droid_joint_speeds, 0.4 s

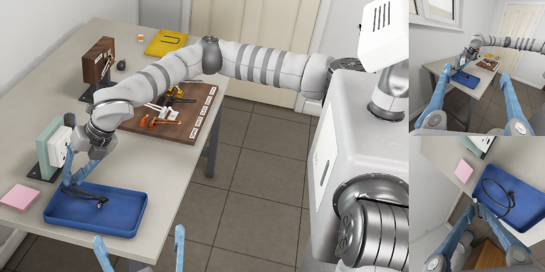R joints 84 22 -88 86 -141 87 -86, 672 -44 150, 43 9 -90, -70 -59 -40, 12. L joints 2 34 28 125 -94 93 -69, 423 252 328, 38 -92 -7, -92 -39 -1, 124. Camera 294 758 960, 6 -79 -61, -99 -14 9

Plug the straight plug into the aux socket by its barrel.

[0.32, 0.31, -0.09, 0.19, 0.24, 0.02, -0.78, 1.00, 0.00, 0.00, 0.00, 0.00, 0.00, 0.00, 0.00, 0.00]
